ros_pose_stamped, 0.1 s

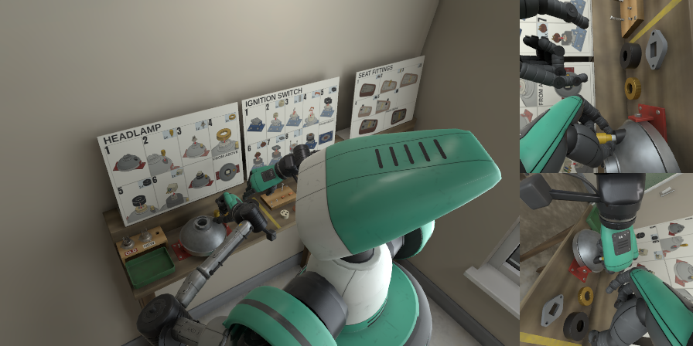R 447 -208 130, 38 -17 -91, 47 88 3, 44, tips 15 7 124, 15 87 125, 6 44 74, -10 40 66, -22 39 60. L 498 -81 87, 62 35 -70, -55 84 -7, 2, tips 11 -33 123, 16 -55 124, 6 -45 64, -10 -43 57, -22 -42 51. Base. Camera -73 428 901, 49 -60 -63, -75 -66 5
right_pose: {position: {x: 0.4470, y: -0.2084, z: 0.1295}, orientation: {x: 0.238, y: 0.947, z: -0.037, w: 0.211}}
right_gripper: {position: 0.0438}
right_thumb: {thumb_x: 0.0153, thumb_y: 0.0065, thumb_z: 0.1240}
right_index: {index_x: 0.0150, index_y: 0.0868, index_z: 0.1253}
right_middle: {middle_x: 0.0060, middle_y: 0.0438, middle_z: 0.0743}
right_ring: {ring_x: -0.0100, ring_y: 0.0403, ring_z: 0.0661}
right_little: {little_x: -0.0217, little_y: 0.0390, little_z: 0.0597}
left_pose: {position: {x: 0.4983, y: -0.0815, z: 0.0873}, orientation: {x: -0.276, y: 0.879, z: 0.080, w: 0.380}}
left_gripper: {position: 0.0025}
left_thumb: {thumb_x: 0.0108, thumb_y: -0.0325, thumb_z: 0.1235}
left_index: {index_x: 0.0165, index_y: -0.0548, index_z: 0.1244}
left_middle: {middle_x: 0.0064, middle_y: -0.0451, middle_z: 0.0637}
left_ring: {ring_x: -0.0098, ring_y: -0.0428, ring_z: 0.0566}
left_little: {little_x: -0.0215, little_y: -0.0420, little_z: 0.0515}
base: {forward: 0.0000, left: 0.0000, turn_left: 0.000}

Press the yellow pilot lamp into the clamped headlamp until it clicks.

right_pose: {position: {x: 0.4470, y: -0.2084, z: 0.1294}, orientation: {x: 0.238, y: 0.947, z: -0.037, w: 0.211}}
right_middle: {middle_x: 0.0060, middle_y: 0.0438, middle_z: 0.0744}
right_ring: {ring_x: -0.0101, ring_y: 0.0404, ring_z: 0.0655}
right_little: {little_x: -0.0215, little_y: 0.0390, little_z: 0.0597}
left_pose: {position: {x: 0.4983, y: -0.0815, z: 0.0873}, orientation: {x: -0.275, y: 0.879, z: 0.080, w: 0.380}}
left_gripper: {position: 0.0038}
left_thumb: {thumb_x: 0.0108, thumb_y: -0.0310, thumb_z: 0.1235}
left_index: {index_x: 0.0165, index_y: -0.0563, index_z: 0.1244}
left_middle: {middle_x: 0.0063, middle_y: -0.0445, middle_z: 0.0635}
left_ring: {ring_x: -0.0101, ring_y: -0.0424, ring_z: 0.0560}
left_little: {little_x: -0.0211, little_y: -0.0419, little_z: 0.0516}
